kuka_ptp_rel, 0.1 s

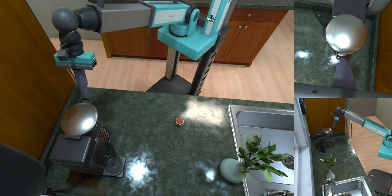R joints -4 110 256 10 -95 -32, 843 99 310, 24 19 -95, 62 -79 0, 0. Torso joints 697. Camera 932 553 833, -39 -40 -83, -70 71 -2

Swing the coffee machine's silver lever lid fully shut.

PTP_REL {A1 0.94, A2 1.09, A3 -11.8, A4 0.85, A5 -0.34, A6 -0.56}
GRIP(40.0)
